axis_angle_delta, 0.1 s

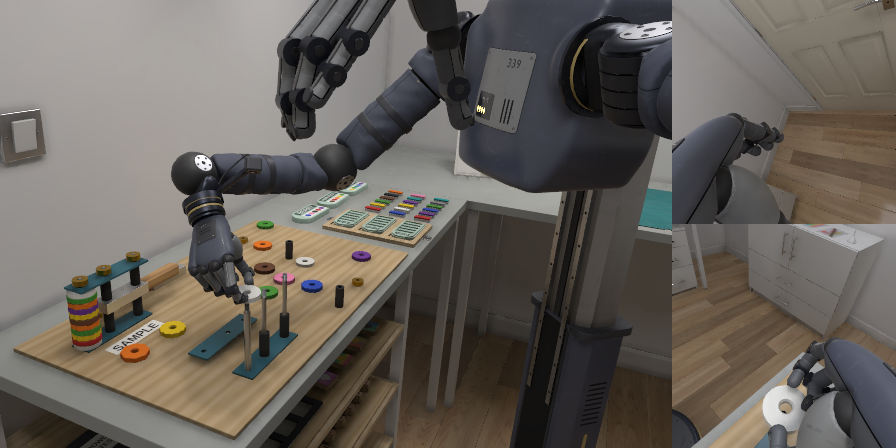R 501 -35 1000, -45 14 -88, 31 95 0, 24, tips 16 20 106, 16 74 108, 6 45 65, -10 42 58, -21 41 52. L 480 414 1362, 0 0 -100, -100 0 0, 96, tips 15 12 123, 21 -106 124, 4 -106 125, -13 -107 122, -28 -104 102. Camera 623 767 1423, -29 -89 -35, -96 29 4

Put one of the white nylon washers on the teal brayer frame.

right position: 0.0 0.1 -0.7; rotation: 0.16 -0.09 -0.98 0.2; gripper: 0.9; thumb: 0.0 0.3 -0.1; index: 0.0 -0.3 -0.1; middle: 0.0 0.0 0.0; ring: 0.0 -0.1 0.1; little: 0.1 -0.1 0.1
left position: 0.0 0.0 0.0
